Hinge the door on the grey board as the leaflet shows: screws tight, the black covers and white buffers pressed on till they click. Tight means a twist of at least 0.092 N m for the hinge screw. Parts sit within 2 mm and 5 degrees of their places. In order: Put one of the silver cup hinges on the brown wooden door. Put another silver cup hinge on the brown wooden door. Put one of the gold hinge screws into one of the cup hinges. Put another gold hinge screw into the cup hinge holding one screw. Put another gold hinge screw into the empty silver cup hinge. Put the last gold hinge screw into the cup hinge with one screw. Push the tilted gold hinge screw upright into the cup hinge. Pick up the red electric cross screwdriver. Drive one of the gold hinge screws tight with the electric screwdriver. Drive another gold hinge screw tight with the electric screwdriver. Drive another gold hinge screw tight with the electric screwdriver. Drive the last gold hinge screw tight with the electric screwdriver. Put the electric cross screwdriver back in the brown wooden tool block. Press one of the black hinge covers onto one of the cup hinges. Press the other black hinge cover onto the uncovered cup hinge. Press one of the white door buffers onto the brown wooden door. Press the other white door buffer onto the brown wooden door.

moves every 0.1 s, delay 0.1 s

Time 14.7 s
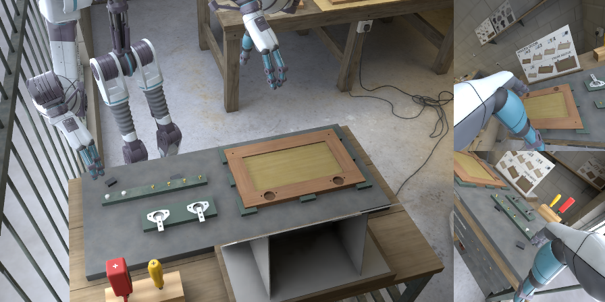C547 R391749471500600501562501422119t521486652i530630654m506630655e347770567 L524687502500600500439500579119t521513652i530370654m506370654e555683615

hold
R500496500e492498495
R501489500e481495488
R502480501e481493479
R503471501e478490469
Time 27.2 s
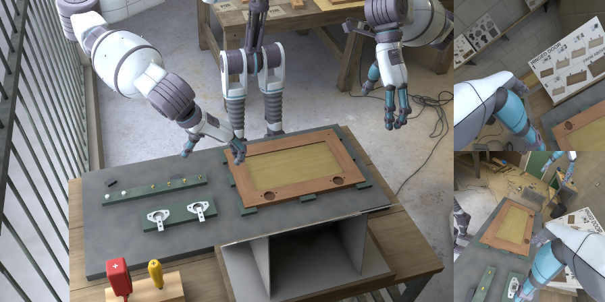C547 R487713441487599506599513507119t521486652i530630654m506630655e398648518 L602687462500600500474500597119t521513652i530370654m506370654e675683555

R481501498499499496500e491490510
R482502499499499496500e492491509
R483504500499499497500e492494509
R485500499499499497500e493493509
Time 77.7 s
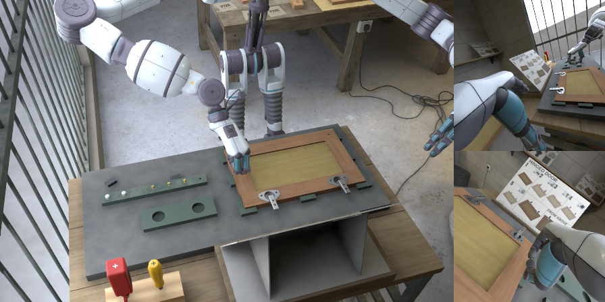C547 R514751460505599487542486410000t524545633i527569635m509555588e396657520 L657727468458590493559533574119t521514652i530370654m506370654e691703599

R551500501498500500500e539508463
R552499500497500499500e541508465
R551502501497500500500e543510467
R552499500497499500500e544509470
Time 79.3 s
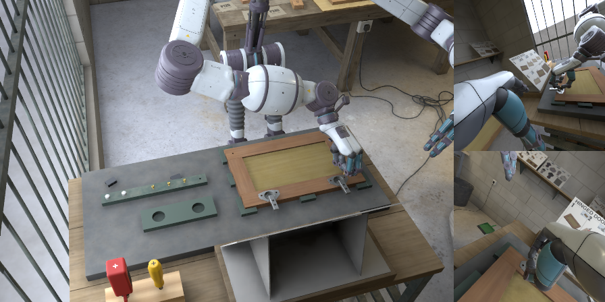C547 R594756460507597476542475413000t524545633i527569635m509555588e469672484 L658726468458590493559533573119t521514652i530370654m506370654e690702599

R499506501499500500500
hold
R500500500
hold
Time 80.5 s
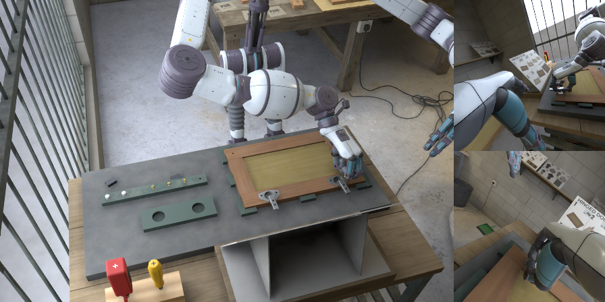C547 R594759461507596474542473413000t524545633i527569635m509555588e470675485 L657726469458590493559533574119t521514652i530370654m506370654e690703599

R499501501503500501500
R500501499507500502500
R501500498508500502500e502491498
hold
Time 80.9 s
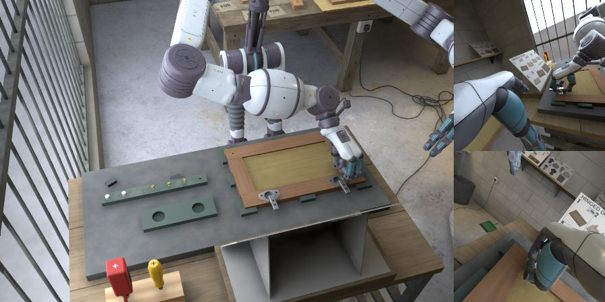C547 R594759461505598482542481411000t524545633i527569635m509555588e470673484 L657726469458590493559533574119t521514652i530370654m506370654e690703599

R500500499
hold
hold
R500501499503500501500
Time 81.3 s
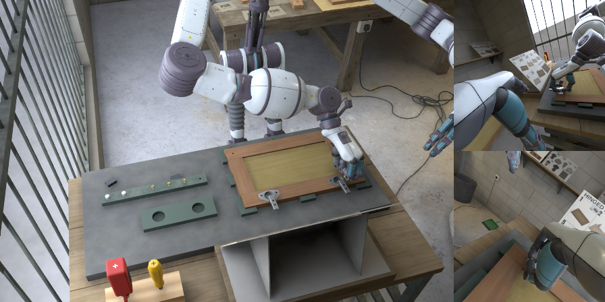C547 R594759461505598483542482411000t524545633i527569635m509555588e470673484 L657726469458590493559533574119t521514652i530370654m506370654e690703599

R500503498505500501500
R500503499505500501500
R500503500503500501500t501501499i500499500
Ri500502501m500500502
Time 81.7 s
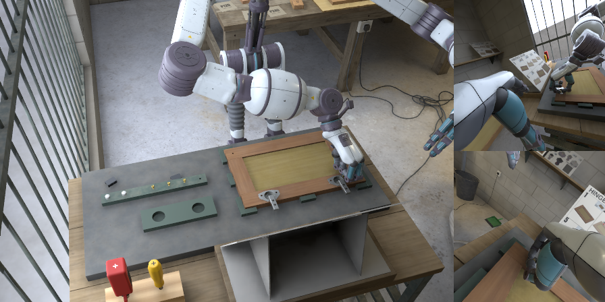C547 R594760461503599489542488410000t524546633i527568635m509554588e470672484 L657726469458590493559533574119t521514652i530370654m506370654e690703599

Rt500498500i500504500m500500503
Rt499494501i499507500
Ri499507500m500500503
hold
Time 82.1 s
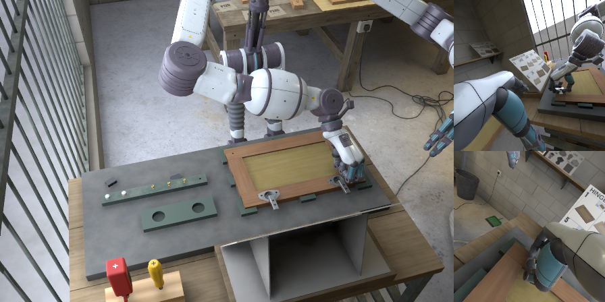C547 R594760461503599489542488410002t524542633i527575635m509554591e470672484 L657726469458590493559533574119t521514652i530370654m506370654e690703599

Rt500498500
Rm500500501
hold
R500499500
R500498500
R500496500
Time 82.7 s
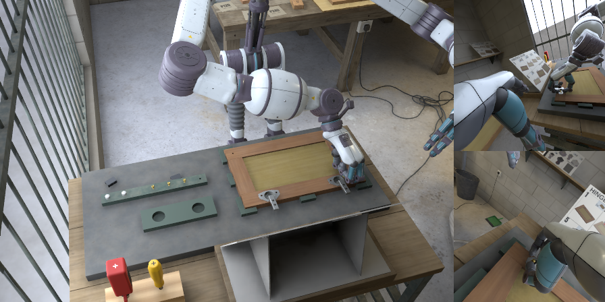C547 R594760461503599489542488410006t524540633i526577635m509554593e470672484 L657726469458590493559533574119t521514652i530370654m506370654e690703599

R500494500
R500489500e499490498
R497484499t501499500i500501500
R487481499t501498500i500502500
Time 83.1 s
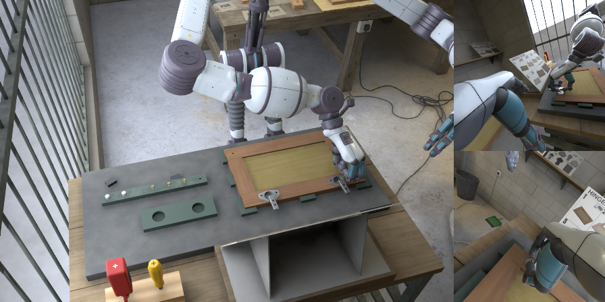C547 R594756461504599488542488410006t524540633i526577635m509554593e469669484 L657726469458590493559533574119t521514652i530370654m506370654e690703599

R474483500501500500500t500498500
R461489499e461488506
R451496498e454490509
R448500498e450493513
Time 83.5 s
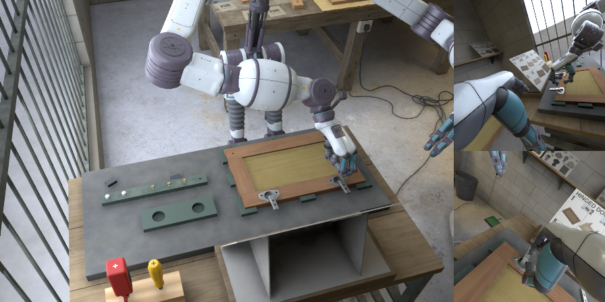C547 R581750460504599489542488410008t524538633i526579635m509554593e453664486 L657726469458590493559533573119t521514652i530370654m506370654e690703599

R448501499e450495516
R449499498e450493518
R448501498501500501500e451494521
R448501499e452494523
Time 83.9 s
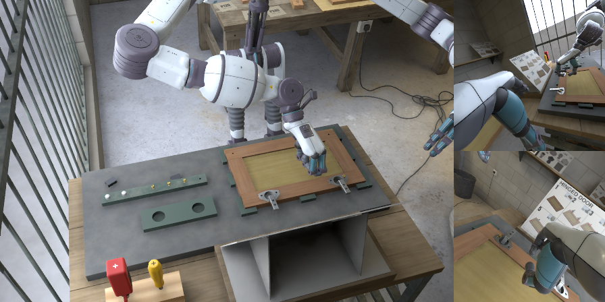C547 R558750460504599489542489410008t524538633i526579636m509554593e431662494 L657726469458590493559533574119t521514652i530370654m506370654e690703599

R448499498501500500500e453493526
R448501499e454494528
R448500499e455494531
R449499498501500500500e457493533
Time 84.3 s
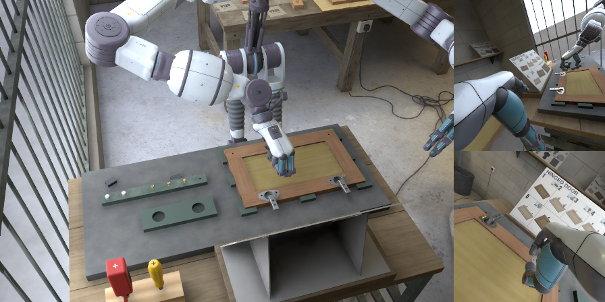C547 R535750459504599490543489410008t524538633i526579636m509554593e411659507 L657726469458590493559533574119t521514652i530370654m506370654e690703599

R448500498e459493535
R448501499e462493536
R448501499
R449500498
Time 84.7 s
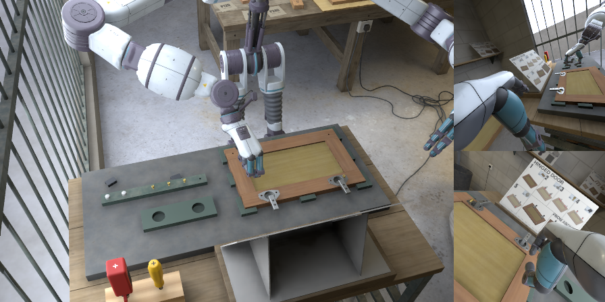C547 R512750459504599490543490410008t524538633i526579636m509554593e393657523 L657726469458590493559533574119t521514652i530370654m506370654e690703599

R448500498501500500500
R448500498
R448500498
R448500498
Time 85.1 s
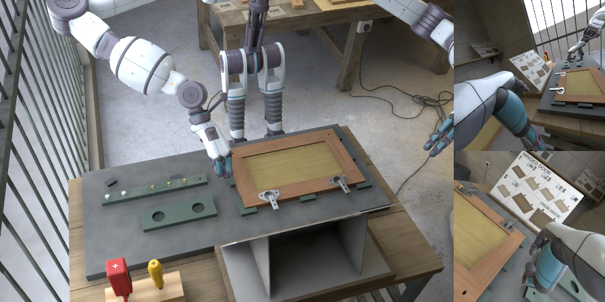C547 R489750458504600491543490410008t524538633i526579636m509554593e380656542 L657726469458590493559533574119t521514652i530370654m506370654e690703599

R450501498
R459507498501500500500
R469513499
R483516499
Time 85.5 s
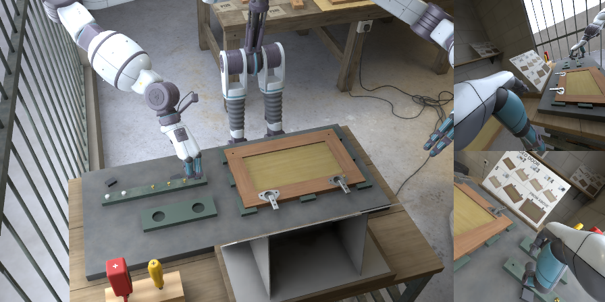C547 R469752458504600492543491410008t524538633i526579636m509554593e374656554 L657726469458590493559533573119t521514652i530370654m506370654e690703599

R494514499
R500508500
R500502500
hold
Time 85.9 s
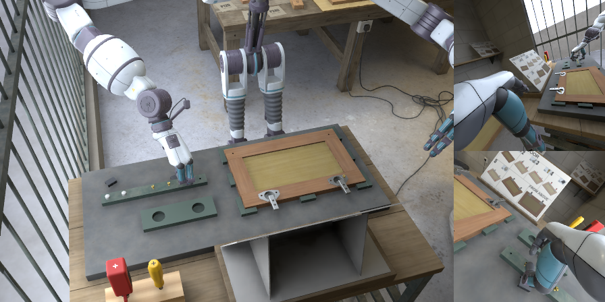C547 R466757458504600492543491410008t524538633i526579636m509554593e374657554 L657726468458590493559533574119t521514652i530370654m506370654e690703599

hold
R500504500
R500509499
R500510499
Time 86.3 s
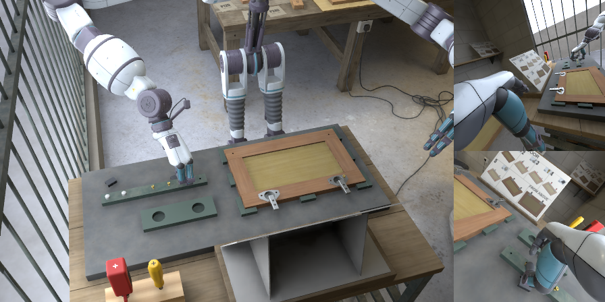C547 R466758458504600492543491410008t524538633i526579636m509554593e374657553 L657726469458590493559533574119t521514652i530370654m506370654e690703599

R500509500
R500507500
R500506500e502498495
R500504500
